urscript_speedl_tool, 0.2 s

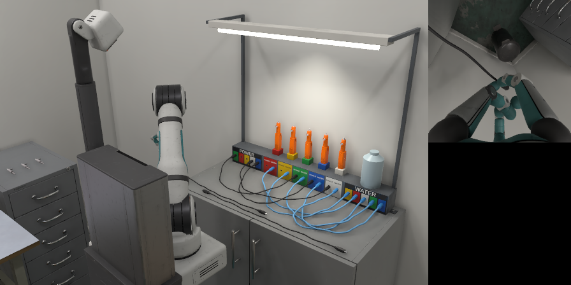R -235 796 1762, -22 91 36, -48 -42 77, 39, tips 0 28 100, 5 -2 142, 16 22 108, -16 22 108, -8 -2 143. Base. Camera 875, -1 39 92, 100 3 0

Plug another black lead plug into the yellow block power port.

speedl(in_tool([-0.114, -0.007, -0.055, 0.03, -0.25, 0.57]), a=5)
rq_move(192)
set_thumb([0.000, 0.000, 0.000])
set_index([0.000, 0.000, 0.000])
set_middle([0.000, 0.000, 0.000])
set_ring([0.000, 0.000, 0.000])
set_little([0.000, 0.000, 0.000])
set_base([0.000, 0.000, 0.00])
